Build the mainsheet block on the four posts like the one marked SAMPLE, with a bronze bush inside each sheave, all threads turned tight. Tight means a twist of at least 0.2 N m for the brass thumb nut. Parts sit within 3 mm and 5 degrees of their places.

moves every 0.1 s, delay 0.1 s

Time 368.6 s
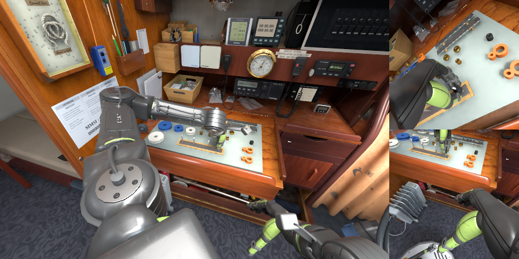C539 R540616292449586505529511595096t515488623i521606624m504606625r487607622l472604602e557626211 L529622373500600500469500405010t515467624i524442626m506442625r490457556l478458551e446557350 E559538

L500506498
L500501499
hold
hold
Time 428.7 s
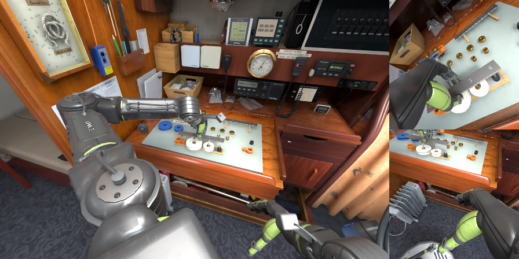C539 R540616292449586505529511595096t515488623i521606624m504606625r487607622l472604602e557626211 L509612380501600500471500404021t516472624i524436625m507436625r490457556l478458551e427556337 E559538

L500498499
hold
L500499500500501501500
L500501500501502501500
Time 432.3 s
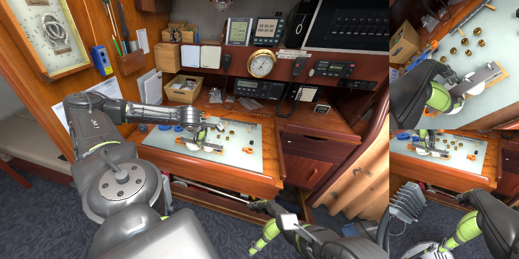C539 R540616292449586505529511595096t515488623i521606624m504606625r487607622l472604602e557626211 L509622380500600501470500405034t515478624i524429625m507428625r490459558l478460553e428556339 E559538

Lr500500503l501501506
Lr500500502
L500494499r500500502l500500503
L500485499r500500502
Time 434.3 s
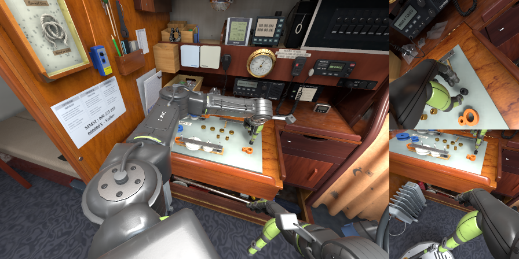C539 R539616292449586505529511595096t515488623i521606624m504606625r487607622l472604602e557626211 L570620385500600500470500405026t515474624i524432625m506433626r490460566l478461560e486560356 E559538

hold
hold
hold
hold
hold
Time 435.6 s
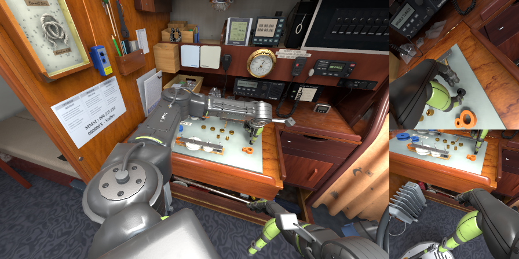C539 R540616292449586505529511595096t515488623i521606624m504606625r487607622l472604602e557626211 L570622385500600500470500405026t515474624i524432625m506433626r490460566l478461560e486561356 E559538

L500510498
L500506499
hold
hold
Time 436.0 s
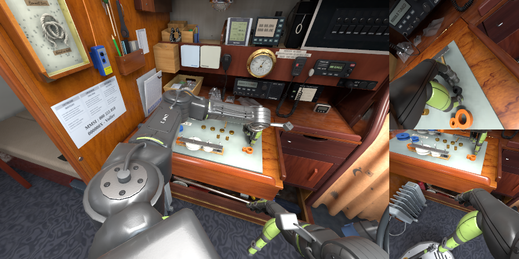C539 R540616292449586505529511595096t515488623i521606624m504606625r487607622l472604602e557626211 L570626385500600500470500405026t515474624i524432625m506433626r490460566l478461560e486562356 E559538

Lt500495500i500504500m500506499
hold
Li500504500
Lt500496500i500504500m500504500
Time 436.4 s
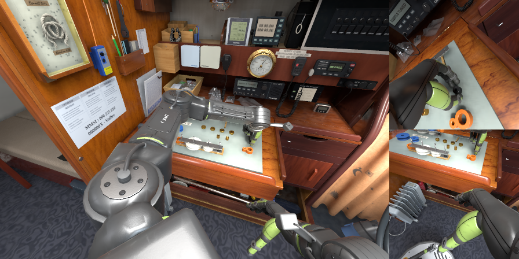C539 R540616292449586505529511595096t515488623i521606624m504606625r487607622l472604602e557626211 L570626385500600500470500405017t515469624i524436625m506438625r490460566l478461560e486562356 E559538

Lt500496500i500504500m500504500
Lt500496500i500504500
Lt500501500i500504500m500499500
Li500505500
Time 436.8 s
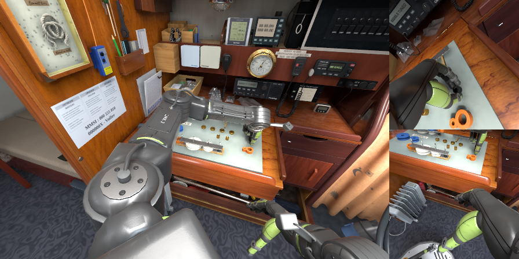C539 R540616292449586505529511595096t515488623i521606624m504606625r487607622l472604602e557626211 L570626385500600500470500405013t515468625i524440625m507440625r490460566l478461560e486562356 E559538

Lt500495498i500501499m500502499l500500499
Lt501488497i499502499m500505499r500500497l501499498
Lt501489497i499500499l501500497
Li499503499r500500497l501499497
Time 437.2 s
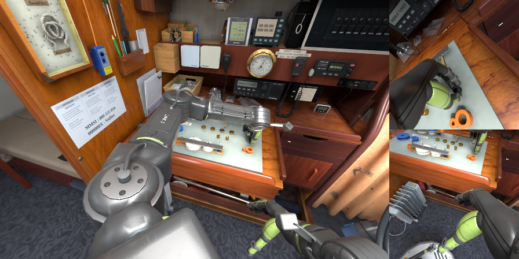C539 R540616292449586505529511595096t515488623i521606624m504606625r487607622l472604602e557626211 L570626385500600500470500405011t515466624i524440625m507440626r490460564l479461558e486562356 E559538

Li499504499m499505498r500500497
Lr500500497l501500498
Lr500500497l500500498
L499497498m500506498r500500497l500500498
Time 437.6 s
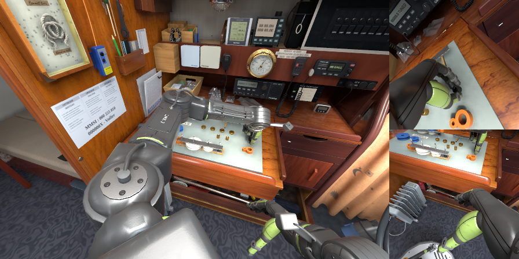C539 R540616292449586505529511595096t515488623i521606624m504606625r487607622l472604602e557626211 L570626385500600500470500405011t515466624i523440625m506440625r490460561l479460555e486562356 E559538

L499488498
L497478499m500505498r500499497l500499498
L484471499
L469468499
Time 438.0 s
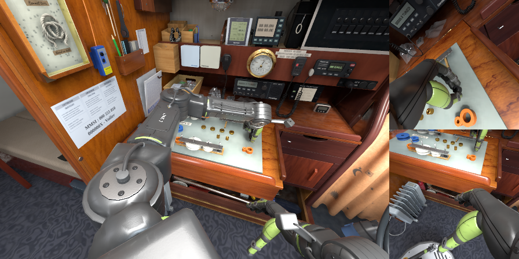C539 R539616292449586505529511595096t515488623i521606624m504606625r487607622l472604602e557626211 L567618385500600500470500405011t516466624i523440625m506440626r490459558l479459553e482560356 E559538

L455473500i500504498r499499498l500499498
L448481500t500490497i500505498m500506497
L446487499t500488497
L445490499m500507497r500498499
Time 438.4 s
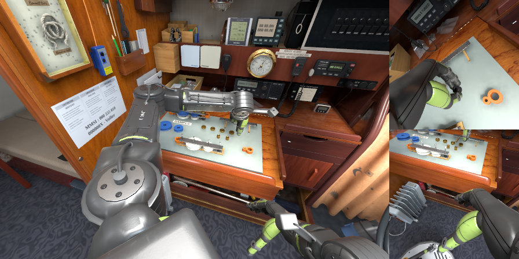C539 R540616292449586505529511595096t515488623i521606624m504606625r487607622l472604602e557626211 L546610385501600500470501405010t515466624i524441625m507441625r490458556l478458551e462557355 E559538

L445492499
L445494499m499507497
L445496499
L444498499
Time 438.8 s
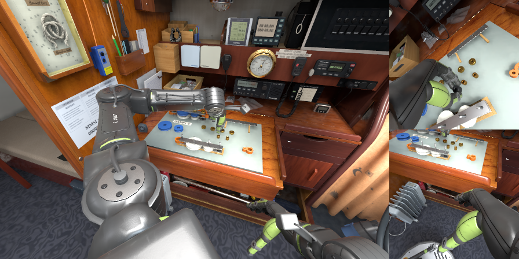C539 R540616292449586505529511595096t515488623i521606624m504606625r487607622l472604602e557626211 L523608385500600500470501405010t515466624i524441625m506440625r490457555l478458551e439556346 E559538

Re500500500 L444499500e452502467
L445500500
L448502499
L451504499
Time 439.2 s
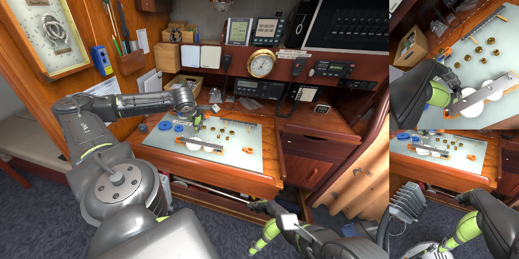C539 R540616292449586505529511595096t515488623i521606624m504606625r487607622l472604602e558626211 L499608386501600500470500405010t515466624i524441625m506440625r490457555l478458551e420556332 E559538

L463505500
L476507500e486501483
L489505500e494504490
Le497502497
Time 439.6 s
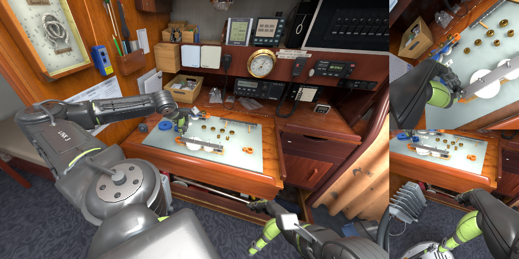C539 R540616292449586505529511595096t515488623i521606624m504606625r487607622l472604602e558626211 L487611386500600500470500405010t515466624i524441625m506440625r490457555l478458551e413556323 E559538

hold
hold
hold
hold
L502499500
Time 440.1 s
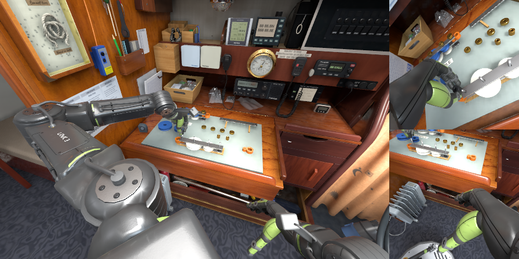C539 R540616292449586505529511595096t515488623i521606624m504606625r487607622l472604602e558626211 L487611386500600500470500405010t515466624i524441625m506440625r490457555l478458551e413556323 E559538

hold
hold
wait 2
L501500500
L501501500
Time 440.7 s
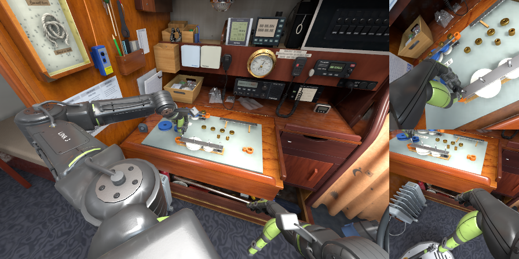C539 R540616292449586505529511595096t515488623i521606624m504606625r487607622l472604602e558626211 L487611386500600500470500405010t515466624i524441625m506440625r490457555l478458551e414556323 E559538

L501503499
L501503499
L501504499
L500504499
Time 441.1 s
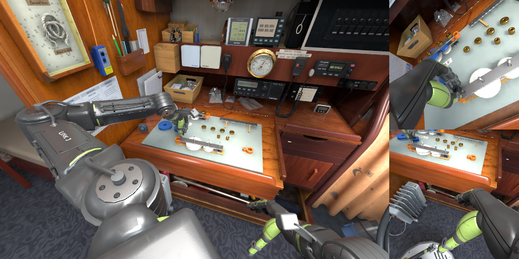C539 R540616292449586505529511595096t515488623i521606624m504606625r487607622l472604602e558626211 L488613386500600500470500405010t515466624i524441625m506440625r490457555l478458551e414556324 E559538

L500504499
L501503500i498505498m500508496
L501504500
L501504499
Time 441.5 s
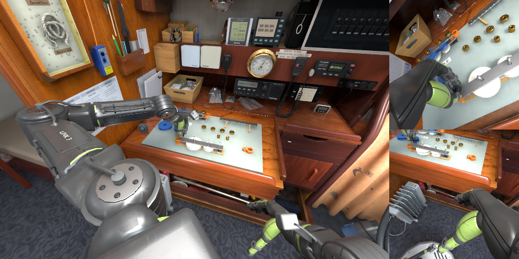C539 R540616292449586505529511595096t515488623i521606624m504606625r487607622l472604602e558626211 L488615386500600500470500405010t515466625i523441625m506441625r490457555l478458551e414556324 E559538

L501504499
L501503499
L500503499
L500504499
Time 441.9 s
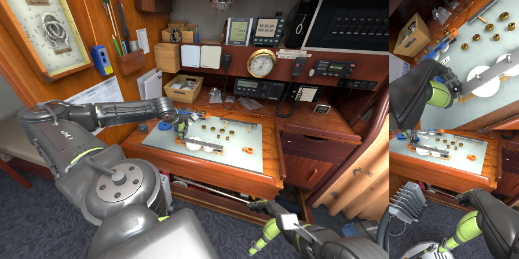C539 R540616292449586505529511595096t515488623i521606624m504606625r487607622l472604602e558626211 L488617386500600500470500405010t515466625i523441625m506441625r490457555l478458551e414556324 E559538

L501504499
L501504499
L501504500
L500503500
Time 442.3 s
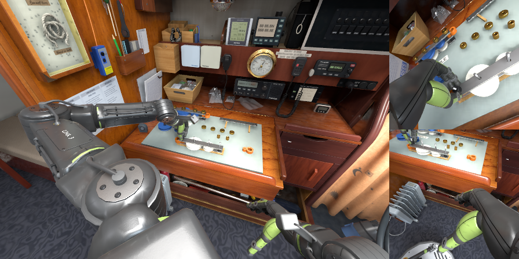C539 R540616292449586505529511595096t515488623i521606624m504606625r487607622l472604602e558626211 L488619386500600500470500405010t515466625i523441625m506441625r490457555l478458551e415556325 E559538

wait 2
L501499499
hold
Lt500494498i500502499m500504498
Lt501500500i500500501m500501500
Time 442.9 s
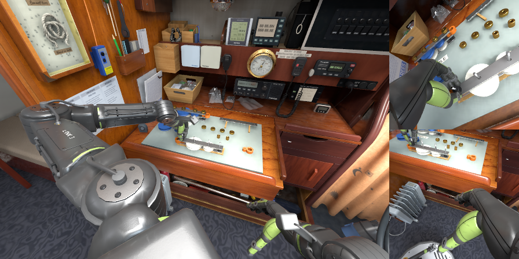C539 R540616292449586505529511595096t515488623i521606624m504606625r487607622l472604602e558626211 L488620386500600500470500405010t515466625i523441625m506441625r490457555l478458551e415556325 E559538

Lt500502500i500498500m500498500
Lt500504500i500496500m500496500
Lt499511500i500489500m500489500r500501502l500501501
Lt499514499i500485500m500485500r500504503l501503503
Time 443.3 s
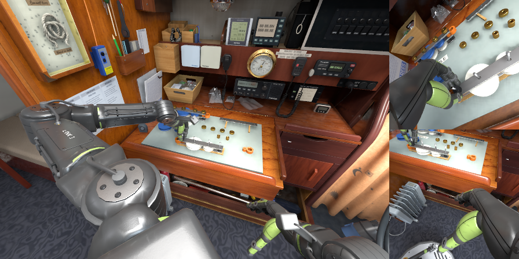C539 R540616292449586505529511595096t515488623i521606624m504606625r487607622l472604602e558626211 L488620386500600500470500405016t516469625i523438625m506438625r490457556l478458551e415556325 E559538

Lt500510499i500490500m500489500r500501505l501502505
Lt500505500r500501504
Lt500501500r500500507l500500502
Lr500501505l500499503
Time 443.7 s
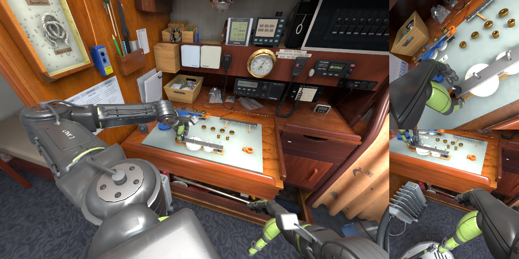C539 R540616292449586505529511595096t515488623i521606624m504606625r487607622l472604602e558626211 L488620386500600500470500405040t515481624i523426625m506425625r490459561l479461556e415556325 E559538

hold
Lr500500502l500500503
L500493499
L500484499
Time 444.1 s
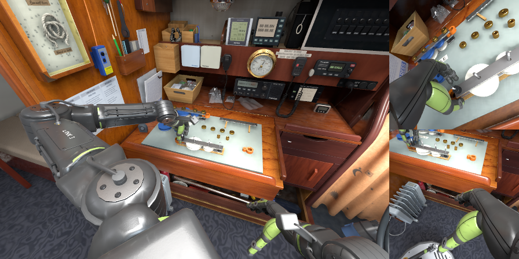C539 R540616292449586505529511595096t515488623i521606624m504606625r487607622l472604602e558626211 L488619386500600500470500405040t515481624i523426625m506425625r490460566l478460559e414556324 E559538

L508477498
L522475495500499500500
L537479493500498500500
L549487491500498500500
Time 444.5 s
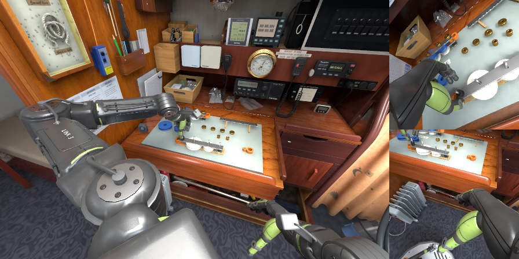C539 R540616292449586506529511595096t515488623i521606624m504606625r487607622l472604602e558626211 L493610385501600500471500404040t515481624i523426625m506425625r490460566l478461559e418556329 E559538

L554495490500498500500
L555498490500497500500
L555500490500497500500
L555501490500498500500
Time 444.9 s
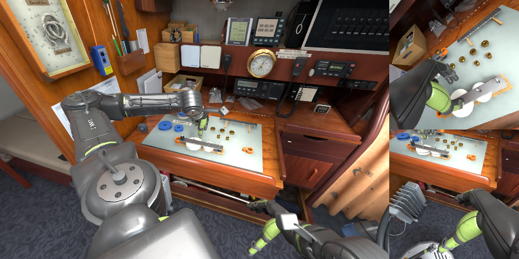C539 R540616292449586505529511595096t515488623i521606624m504606625r487607622l472604602e558626211 L516608381501600500474500403040t515481624i523426625m506425625r490460566l478461559e436556344 E559538

L554502489500498500500
L553503489500497500500e553500522
L553505490501497500500e555499518
L553507490501497500500e556498514
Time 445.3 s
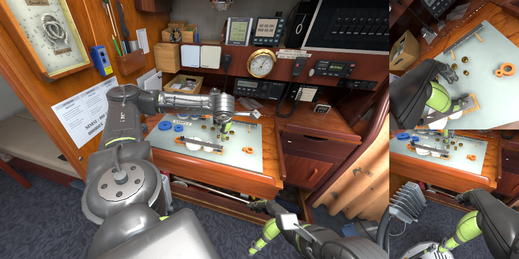C539 R540616292449586505529511595096t515488623i521606624m504606625r487607622l472604602e557626211 L539611377500600500478500402040t515481624i523426625m506425625r490460566l478461559e459557354 E559538

L551512489500498500500e554502508
L547515490500498499500
L536518492500498499500
L522517495
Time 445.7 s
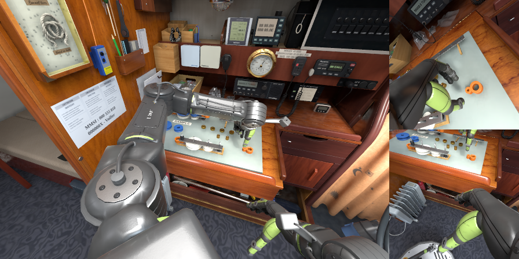C539 R540616292449586505529511595096t515488623i521606624m504606625r487607622l472604602e557626211 L560616373500600500481500402040t515481624i523426625m506425625r490460566l478461559e481558356 E559538

L509513497501499500500
L502505498
L500500499
hold
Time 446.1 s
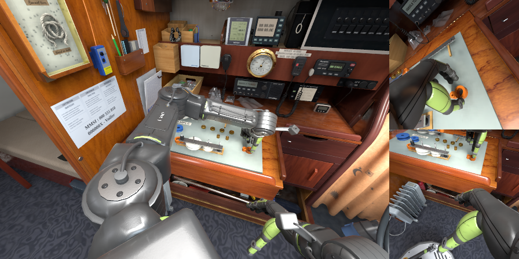C539 R539616292449586505529511595096t515488623i521606624m504606625r487607622l472604602e557626211 L564621372500600500483500401040t515481624i523426625m506425625r490460566l478461559e484559356 E559538

hold
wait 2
L498498498
hold
hold
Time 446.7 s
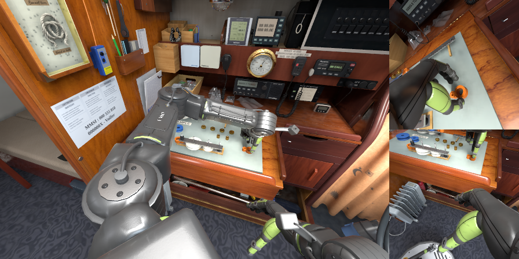C539 R540616292449586505529511595096t515488623i521606624m504606625r487607622l472604602e557626211 L564621372501600500483500402040t515481624i523426625m506425625r490460566l478461559e484559356 E559538

hold
L500503499
L500507498499499500500
L499510498
L499510499
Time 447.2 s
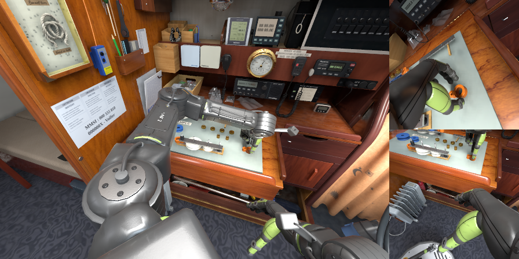C539 R540616292449586505529511595096t515488623i521606624m504606625r487607622l472604602e557626211 L564623372500600499484500401040t515481624i523426625m506425625r490460566l478461559e484561356 E559538

L500506499
hold
L500498498
Lt500495500i500504500m500504500
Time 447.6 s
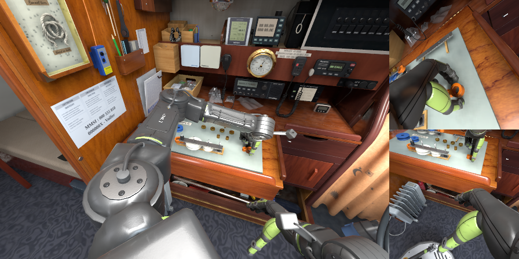C539 R540616292449586505529511595096t515488623i521606624m504606625r487607622l472604602e557626211 L564626372500600499484499401040t515481624i523426625m506425625r490460566l478461559e484561356 E559538

hold
Lm500504500
Lt500497500i500504500m500504500
Lt500497500m500504500
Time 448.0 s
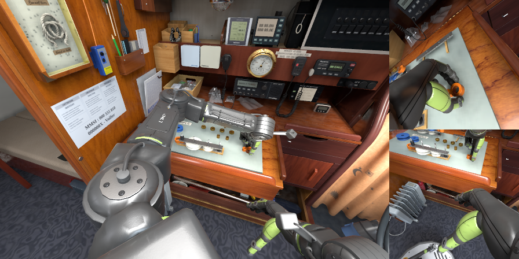C539 R540616292449586505529511595096t515488623i521606624m504606625r487607622l472604602e557626211 L564625372500600499484499401032t515476624i523430625m506429625r490460566l478461559e484561356 E559538

Lt500497500i500503500m500504500
Lt500496500i500503500m500504500
Lt500501500i500503500m500499500
Li500504500
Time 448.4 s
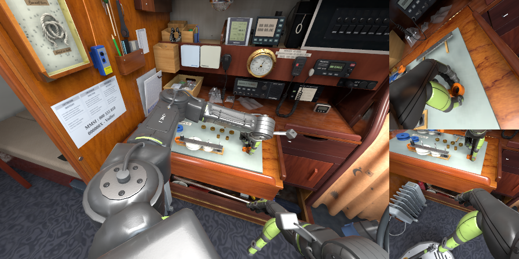C539 R540616292449586505529511595096t515488623i521606624m504606625r487607622l472604602e557626211 L564625372501600499484500401027t515475625i523434625m506432625r490460566l478461559e484561356 E559538

Lt500495499i500501500m500502499r500500499
Lt501488497i500502499m500506498r500500497l501500498
Lt501489498i500500499m500505499
Lt501493499m500503500r500500497l501499497
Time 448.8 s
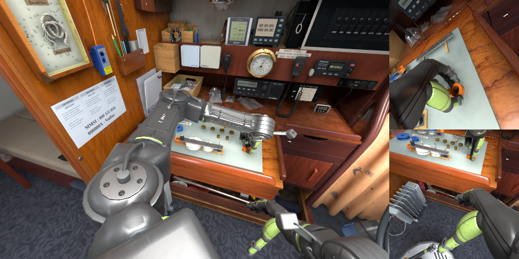C539 R540616292449586505529511595096t515488623i521606624m504606625r487607622l472604602e557626211 L564625372500600499484499401025t515474624i524434625m506432625r490460564l479461558e484561356 E559538

Lt500492498i499503499m500504499r500500497
Lt500491498i499505499m500506498r500500497l500500498
Lr500500497l500500498
Lr500500497l500500498
L500497499t500490498l500499498
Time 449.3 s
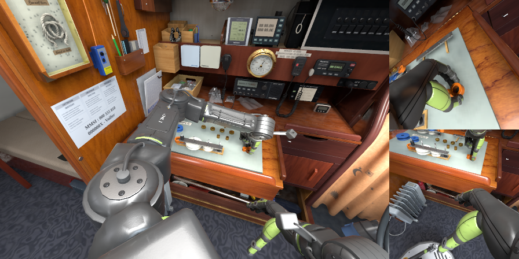C539 R540616292449586505529511595096t515488623i521606624m504606625r487607622l472604602e557626211 L564625372500600499484500401025t516473624i523434625m506433625r490460560l479460554e484561356 E559538

L500489499r500499497l500499498
L498479499l500499498
L491467499t501489497m500506498l500499498
L480462498r499499499
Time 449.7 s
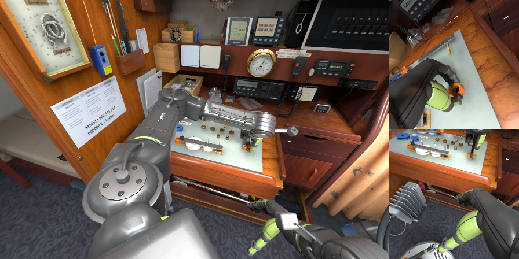C539 R539616292449586505529511595096t515488623i521606624m504606625r487607622l472604602e557626211 L563620372500600499483500401025t515473624i523434625m506432625r490459557l478459552e482559356 E559538

L467466497500499500500e466488501
L456476497t501488497i499505499m500507498r499499499e457491498
L452488498500499500500t501487497i499506499r500498499e453496495
L454498497500499500500
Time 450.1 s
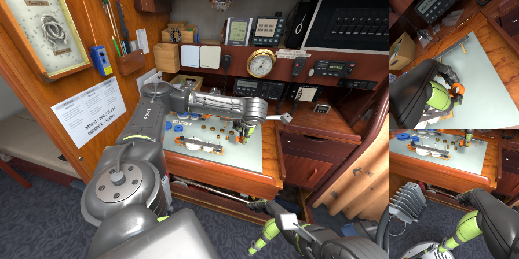C539 R539616292449586505529511595096t515488623i521606624m504606625r487607622l472604602e557626211 L548608372501600500485500401025t516473624i523434625m507432625r490458556l478458551e465556355 E559538

L466505497500499501500
L480508498500499501500m499508497
L492506499
L498502499
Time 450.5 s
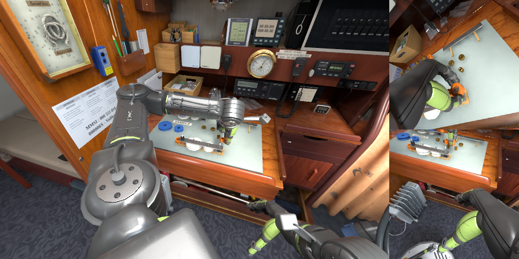C539 R540616292449586505529511595096t515488623i521606624m504606625r487607622l472604602e557626211 L536611371501600500486500401025t516473624i523434625m506433625r490457556l478458551e455557353 E559538

hold
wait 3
L500500499
L500501499
L500503499
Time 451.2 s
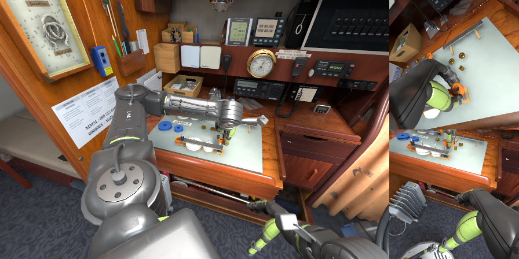C539 R540616292449586505529511595096t515488623i521606624m504606625r487607622l472604602e557626211 L535611371500600500486500401025t516473624i523434625m506433625r490457556l478458551e455557353 E559538

L500504499
L500504499
L500503499
L500503498
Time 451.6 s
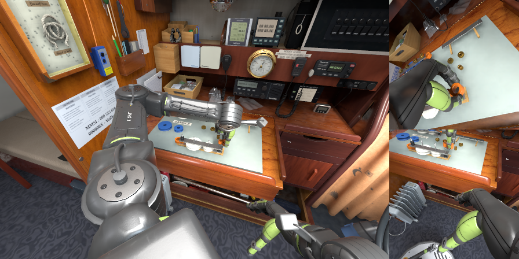C539 R540616292449586505529511595096t515488623i521606624m504606625r487607622l472604602e557626211 L535614371500600500486500401025t516473624i523434625m506433625r490457556l478458551e455557353 E559538

L500503498
L500504499
L500504499
L500504499
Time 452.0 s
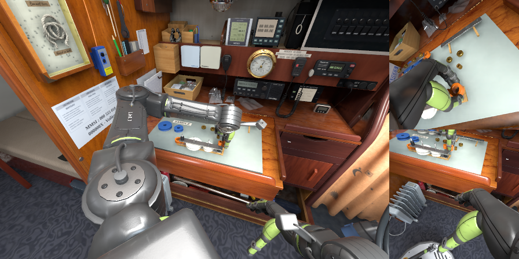C539 R540616292449586505529511595096t515488623i521606624m504606625r487607622l472604602e557626211 L535616371500600500486500401025t515473624i523434625m506433625r490457556l478458551e455558353 E559538

L500503499
L500503498
L500503498
L500504499
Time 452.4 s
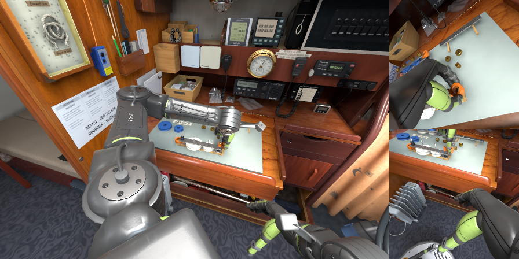C539 R540616292449586505529511595096t515488623i521606624m504606625r487607622l472604602e557626211 L535618371500600500486500401025t515473624i523434625m506433625r490457556l478458551e456558353 E559538

L500504499
L500504499
hold
hold
